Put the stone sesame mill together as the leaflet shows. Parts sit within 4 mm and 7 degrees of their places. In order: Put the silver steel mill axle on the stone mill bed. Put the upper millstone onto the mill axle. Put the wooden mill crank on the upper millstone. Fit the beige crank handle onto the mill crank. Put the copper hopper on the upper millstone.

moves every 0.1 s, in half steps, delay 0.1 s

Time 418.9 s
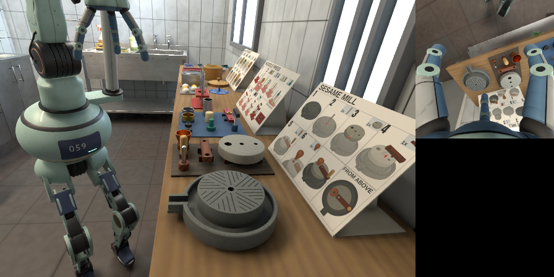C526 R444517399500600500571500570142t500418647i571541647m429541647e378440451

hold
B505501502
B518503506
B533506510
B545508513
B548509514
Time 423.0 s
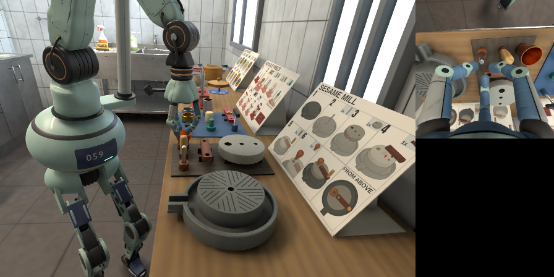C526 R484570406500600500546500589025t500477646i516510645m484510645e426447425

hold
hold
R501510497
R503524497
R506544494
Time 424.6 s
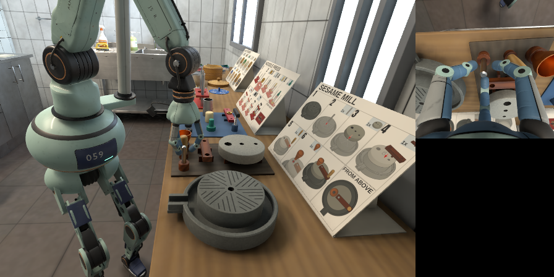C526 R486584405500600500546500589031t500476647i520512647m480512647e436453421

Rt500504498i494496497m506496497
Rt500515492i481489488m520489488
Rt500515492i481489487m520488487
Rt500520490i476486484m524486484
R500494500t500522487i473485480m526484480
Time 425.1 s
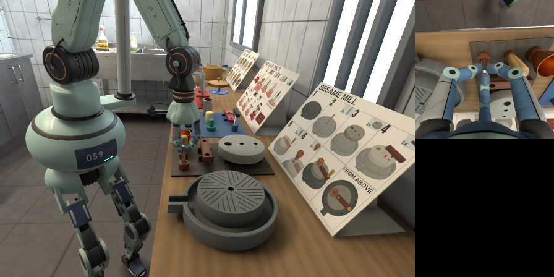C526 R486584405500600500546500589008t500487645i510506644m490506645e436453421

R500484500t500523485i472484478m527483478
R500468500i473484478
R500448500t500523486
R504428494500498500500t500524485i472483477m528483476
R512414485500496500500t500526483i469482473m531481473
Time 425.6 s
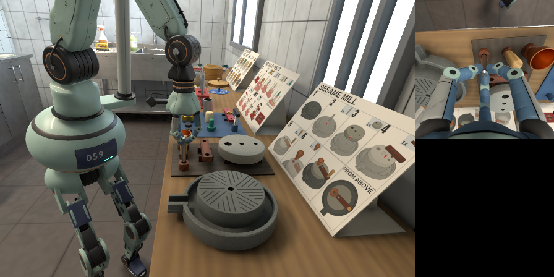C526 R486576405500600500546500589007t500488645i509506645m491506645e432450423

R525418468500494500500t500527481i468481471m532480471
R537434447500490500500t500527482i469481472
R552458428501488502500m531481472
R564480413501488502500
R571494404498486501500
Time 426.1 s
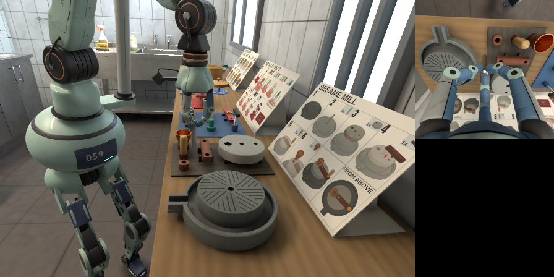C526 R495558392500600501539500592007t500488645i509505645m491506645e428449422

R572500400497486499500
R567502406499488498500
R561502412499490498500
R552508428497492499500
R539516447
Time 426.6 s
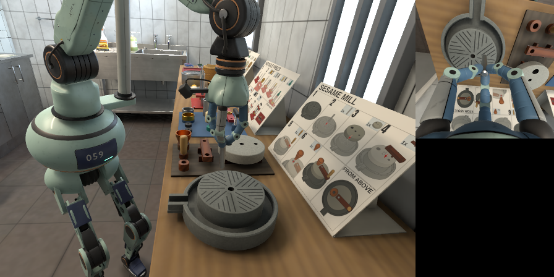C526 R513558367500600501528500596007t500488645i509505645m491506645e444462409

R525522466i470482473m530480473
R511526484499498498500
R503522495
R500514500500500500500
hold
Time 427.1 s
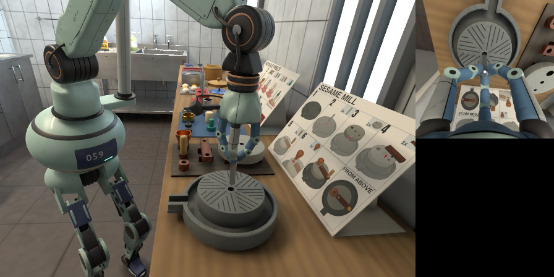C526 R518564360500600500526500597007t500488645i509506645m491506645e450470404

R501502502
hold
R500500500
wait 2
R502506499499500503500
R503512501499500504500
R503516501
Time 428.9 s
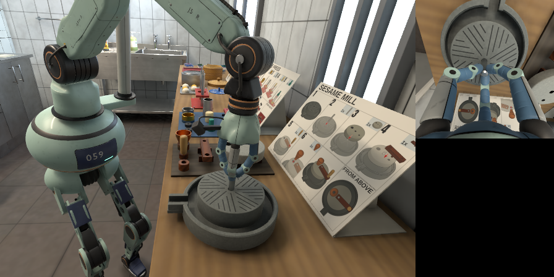C526 R519575360498600499526502596007t500488645i509506645m491506645e454475402

hold
hold
Rt500519489i477485483m522484483
Rt500496502i499498500m501496500
Rt500449505i544524507m459522507
Rt500419492i575543493m425543493
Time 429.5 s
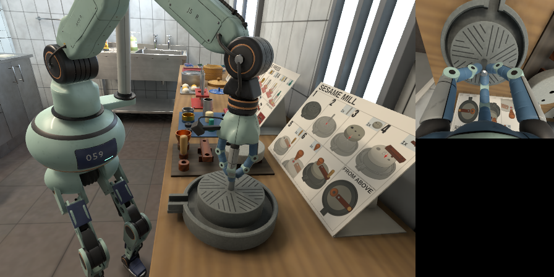C526 R519575360498600499526502596011t500483647i511505646m489505646e454475402

Rt500419479i573544484m424546482
Rt500457482i548529478m451530478
Rt500480487i523514483m477514483
Rt500491493
Rt500494495
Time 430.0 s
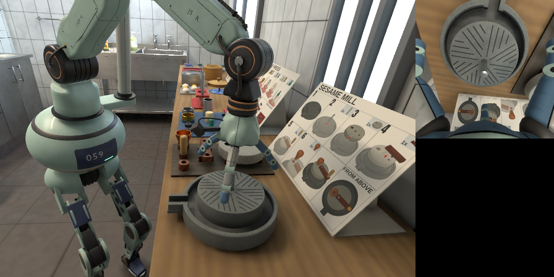C526 R519575360498600499526502596142t500394631i593554631m407554631e454475402

Rt500508505i492495505m508495505
R500490500t500509507
R502478499
R501462502t500503502
R501450508
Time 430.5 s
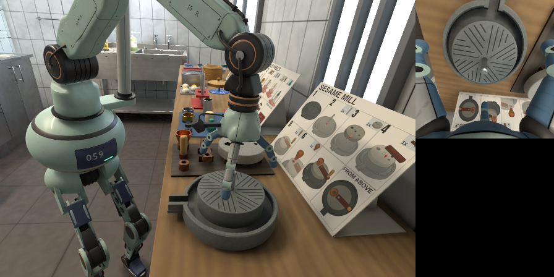C526 R519572360498600499526502596142t500400635i586550635m414549635e454475402

R507458527
R512476549500498500500
R519488574502494499500
R521496594502492499500
R525500612502490499500
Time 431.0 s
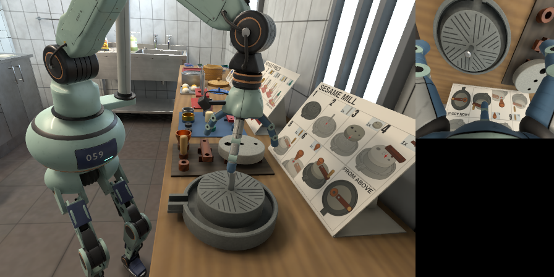C526 R522564373498600499524501597142t500401635i586549635m414549635e452469408

R528500621502488499500
R529500623502488499500
R528500621502488499500
R528504619501488497500
R526512616501490497500
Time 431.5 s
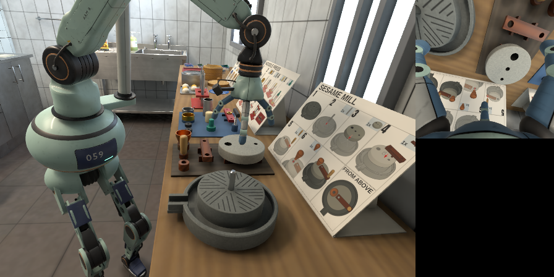C526 R529564405499600500513501599142t500401635i586549635m414549635e453465421

R522530602502490499500
R516550579502492499500
R512562549
R506562525500498500500
R502550512500498500500
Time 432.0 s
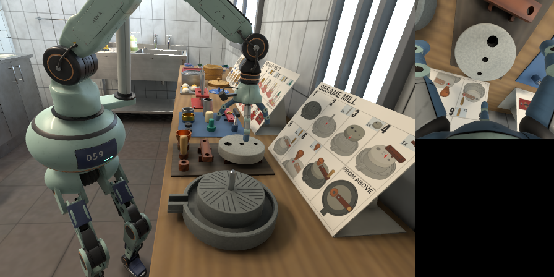C526 R534576426499600500507500600142t500401635i586549635m414549635e459468430

R499534504
R498522501
R499512498
hold
hold
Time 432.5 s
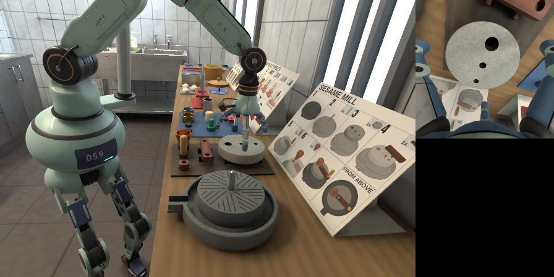C526 R534583427499600500506500600142t500401635i586549635m414549635e463472430

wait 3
R500508500
R502516499
R502526499
R502532499
R500530500
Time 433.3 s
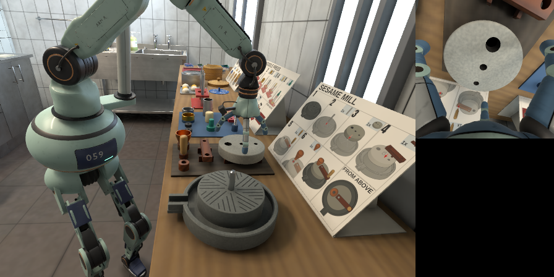C526 R534586427500600500506500600142t500401635i586549635m414549635e464474430

R500522500
R498514501
R500508500
hold
hold
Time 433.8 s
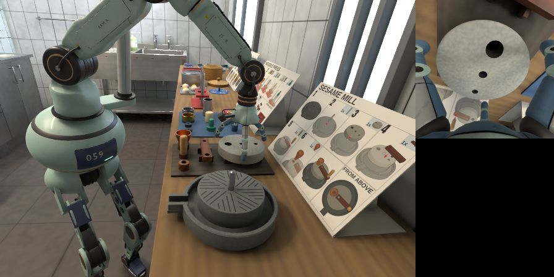C526 R534592427500600500506500600142t500401635i586549635m414549635e466476430

hold
Rt500504504i496498504m505498504
hold
Rt500505504i496498504m505498504
Rt500507504i495497504m504497504
Rt500507504i494497504m504497503
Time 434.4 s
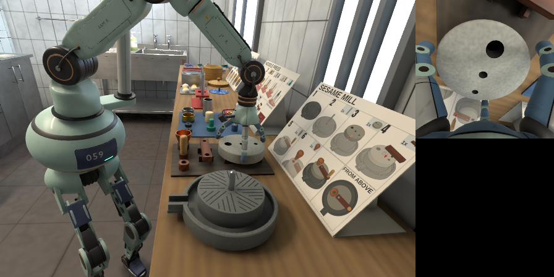C526 R534592427500600500506500600142t500406640i582547639m419547639e466476430

Ri494497504m505497504
Rt500499499i495497504m505497504
Ri496497503m505497503
Ri495497503m501499500
Rt500507503i490494504m511494505
Rt500522508i469483508m531482509
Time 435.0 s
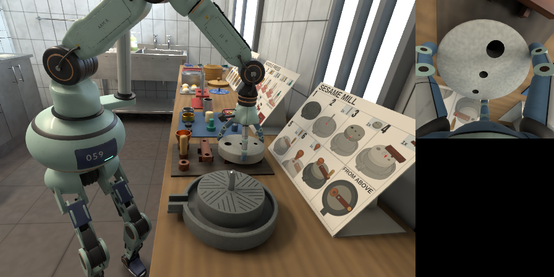C526 R534592427500600500506500600142t500409641i575543644m423543643e466476430

Rt500536509i450472506m551471507
Rt500540508i445469503m557469504
hold
hold
R500502500502500499500m555469504
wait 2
R500492500
R500480500
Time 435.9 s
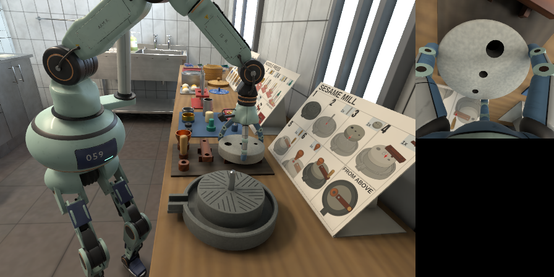C526 R534591427500600499506501600142t500412643i572541645m427542644e466476430

R499454498502502499500
R499424496502506499500
R497390486502520499500
R494382477500534500500
R492396465500546500500
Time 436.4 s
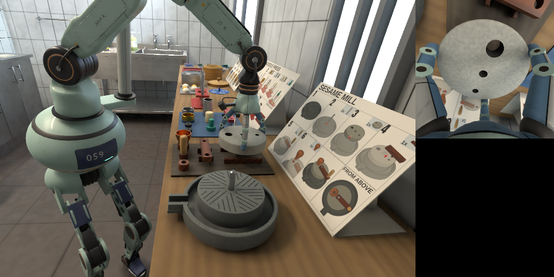C526 R534579426500600500513500599142t500412643i572541645m427542645e461470430

R489418455500552500500
R487432441500554500500
R483446432500554500500
R481462424498554501500
R480472422498552501500
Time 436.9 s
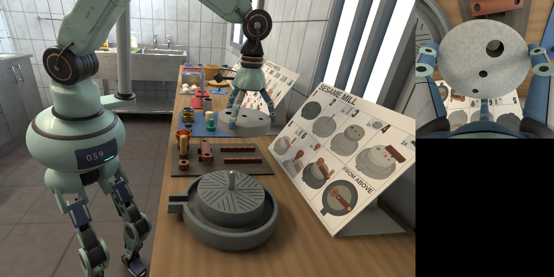C526 R531560413500600501557499582142t500412643i572541645m427542645e453463425

R479480420498552501500
R479486418499554498500
R479490420499554498500
R479488420498552501500
R480488422498552501500
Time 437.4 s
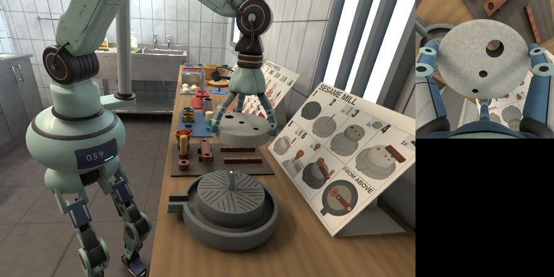C526 R526558391500600501590499544142t500412643i572541645m427542645e450463417

R479490420498552501500
R478490417500548500500
R478490415500542500500
R480498427498528501500
R485508448498514501500
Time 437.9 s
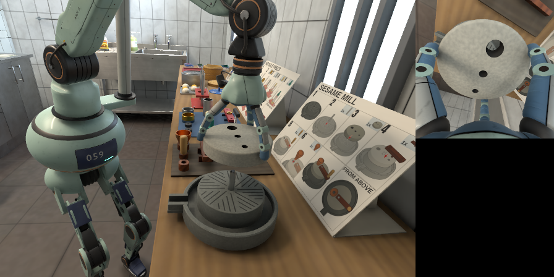C526 R521558368500600501600500499142t500412643i572541645m427542645e449467408

R492512471
R496514489
R497508499
R498502501
R499494503
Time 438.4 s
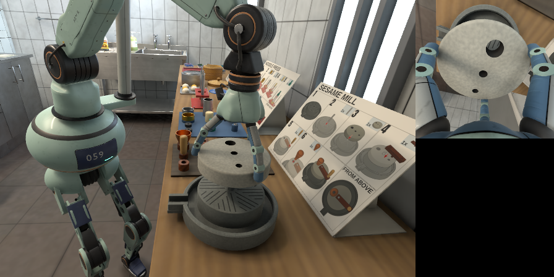C526 R519563360500600501600500493142t500412643i572541645m427542645e450470404

hold
hold
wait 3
R496486501
hold
hold
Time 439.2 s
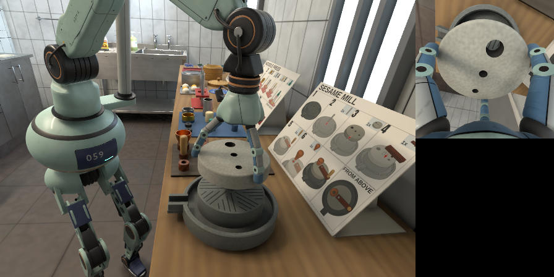C526 R519564361500600500600500493142t500412643i572541645m427542645e450470404

hold
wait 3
R501494502499502503500
R504500501499504504500
R504504499
R501504497
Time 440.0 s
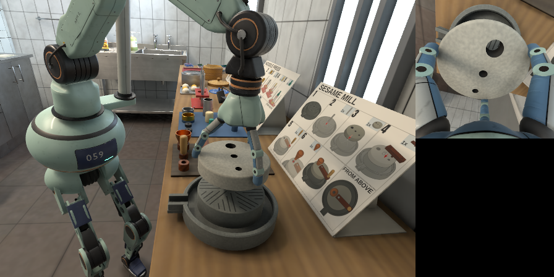C526 R519565361498600500600502491142t500412643i572541645m427542645e452472404

R498506501
R499508503
R499512503
R498514501
R498516501
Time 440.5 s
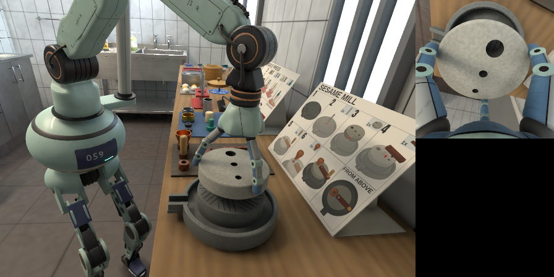C526 R519571361498600500600502491142t500412643i572541645m427542645e453474403

R498516501
R498516501
R498512501
R498506501
R498500501
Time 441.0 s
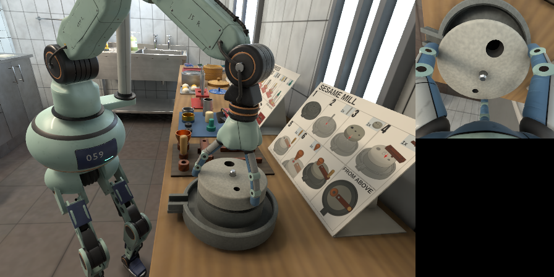C526 R519578360498600500600502491142t500412643i572541645m427542645e455477401

R499498503
R499496503
hold
R498496501
hold
hold
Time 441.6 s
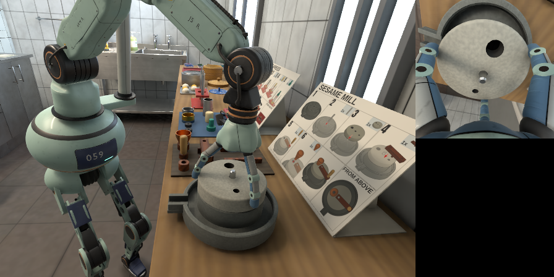C526 R519579360498600500600502491142t500412643i572541645m427542645e455477401

R500504500t500520506i473484507m528484507
Rt500501500i500500501m500500501
R498502501t500498500i502501500m498501499
R498500501t500497499i502502499m497502498
R501490502t500491495i507504495m492505493
R501480502t500491493i510506491m487508489
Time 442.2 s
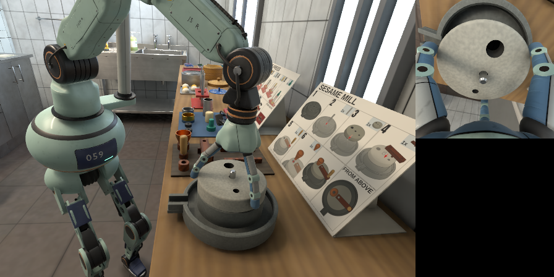C526 R519579360499600500600501491142t500409642i576543644m423544643e455477401

R500472500t500495496i508505493m491506492
R499470498t500501500i503502497m499501499
R500478500m503498503
R500488500t500502501i499500501
hold
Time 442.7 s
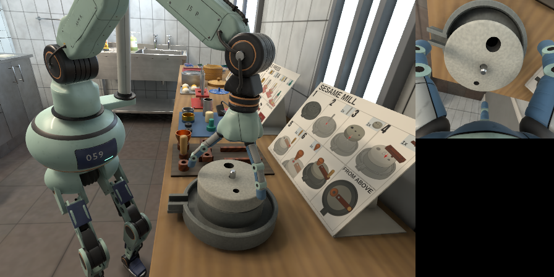C526 R519573360498600500600502491142t500403637i584548637m415549636e454475402

hold
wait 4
R502502499
hold
hold
hold
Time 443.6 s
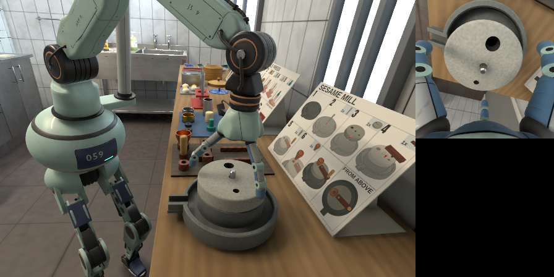C526 R519572360498600500600502491142t500404637i583548638m417548638e454475402

R498490501t500512508i489494508m511494508
R499478504
R497468516t500512507i489494507m511494507
R492464532500498500500t500509503i489493503m511494503
R486472558500494500500t500507502i489494502m510494502
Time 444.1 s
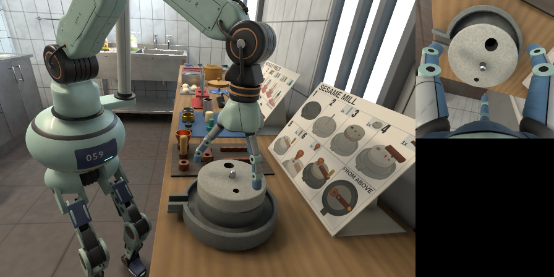C526 R519567363498600500600502491142t500417646i572542646m428542646e453473404

R483486582500492500500t500505500i489493500m512493500
R479496600500492500500t500504500i490494500m511494500
R475498614500490500500t500506500i490494500m510494500
R473498621502490499500t500510500i490494500m511494500
R473500619502488499500t500510500i490494500m511494500
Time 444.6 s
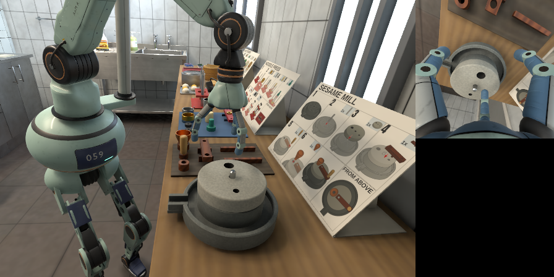C526 R513565388499600499600501499117t500427647i555532647m445532647e445461415

R473510615502488499500t500509500i490494500m510494500
R474522610502490499500t500509500i490494500m510494500
R479542589502492499500t500509500i489494500m510494500
R485560568502492499500t500510500i490495500m509495500
R491568541t500510500i496498500m504498500
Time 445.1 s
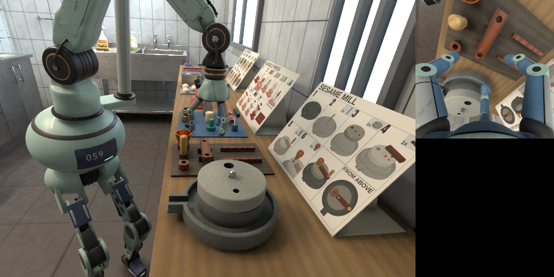C526 R507572416500600499600500509083t500443647i539523647m461522647e440454426

R495564523502496499500t500510500i497498500m503498500
R499548509t500510500
R499534503t500503499i495497499m505497499
R499520498t500514497i480489494m520489494
R499510498t500504499i495498499m504498499
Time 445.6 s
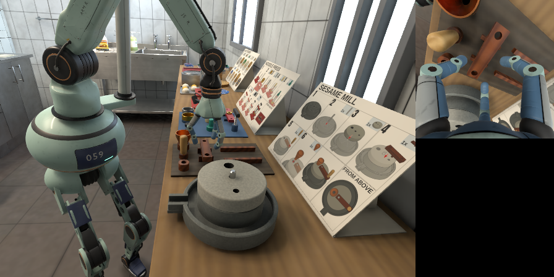C526 R506585420500600500599500511064t500456646i533519646m467519646e447459426

R500504500t500502500i505503501m495503501
Ri511506503
Rt500499501
hold
hold
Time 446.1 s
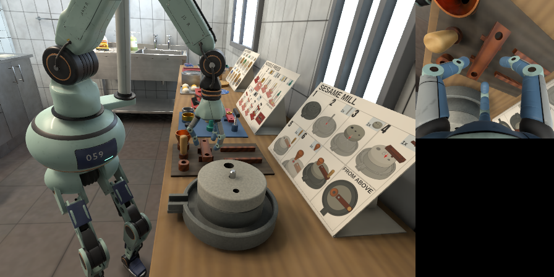C526 R506586420500600500599500511063t500460646i534520647m467519646e448459426

R501510504
R503522508
R504530505
R503532501
R500524500
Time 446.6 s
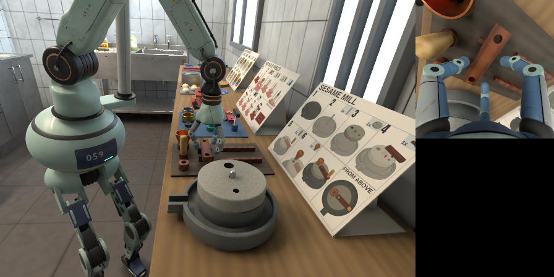C526 R506591421500600500599500511063t500460647i534520647m466520646e451461426

R500514500
hold
hold
hold
Rt500505500i496497500m504498500
hold
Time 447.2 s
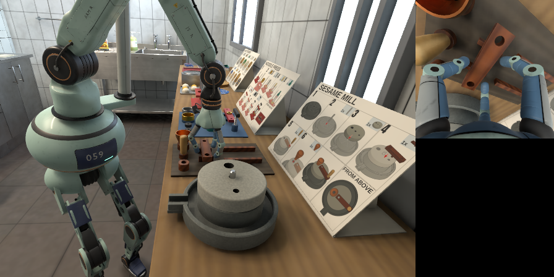C526 R506594421500600500599500511063t500460647i534520647m466520646e453463426

Rt500505500i495497500
Rt500505500i495498500m503498500
Rt500505500i495498500m503498501
Rt500505500i495498500m503498501
Rt500505500i496497500m504498500
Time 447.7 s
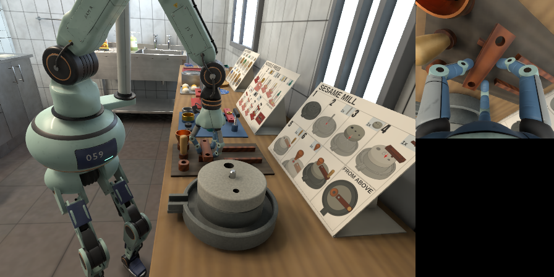C526 R506594421500600500599500511048t500469647i527516647m471517647e453463426

Rt500505500i496497500m505497500
Rt500499500i496497500m505497500
Rt500499500i500499500m505497500
Ri501500500m505496500
Rm505496500
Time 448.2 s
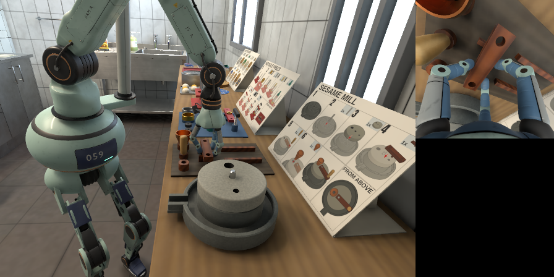C526 R506594421500600500599500511041t500470647i524514647m477514647e453463426

Rm505496499
Rt500504499i496498499m503497498
Rt500508498i492495497m506496497
Rt500508497i492495497
R500494500t500508498m505495498
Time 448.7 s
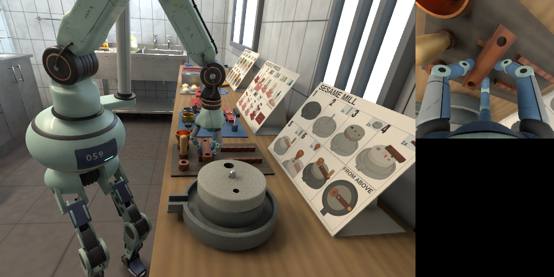C526 R506594421500600500599500511035t500471647i521513646m482513646e453463426

R500484500t500507498i498496499m504494498
R500468500500502500500m503493498
R500446500501504502500
R503426495500518500500
R504414486500540500500
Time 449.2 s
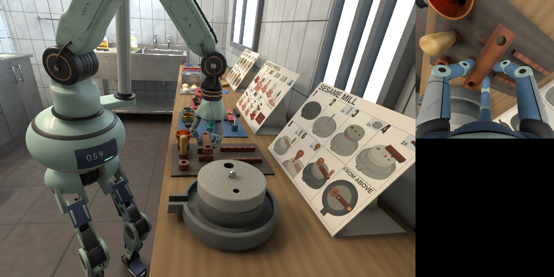C526 R506585421500600500600500508033t500471647i519513646m482512646e449460426

R503418478500560500500i500495499m502493498
R505434471501570502500
R507448464501576502500
R507456458500578500500
R507466453500576500500
